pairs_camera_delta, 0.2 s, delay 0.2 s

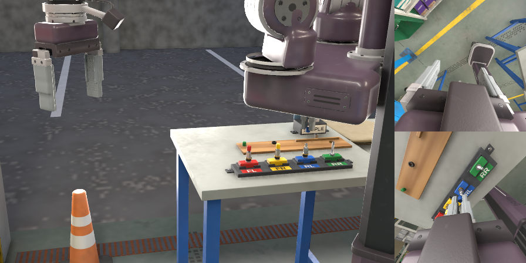R 330 -19 1395, -1 94 34, 85 18 -49, 12. L -210 -60 791, -1 95 33, 53 -27 80, 94. Base. Camera 562, 1 -94 -33

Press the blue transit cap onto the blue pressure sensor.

R: position x=-3 y=+10 z=-6 rotation rx=+0.0 ry=-0.5 rz=-0.2 grip=-11 | L: position x=+0 y=+0 z=+1 | base forward=+0 left=+0 turn_left=+0.0
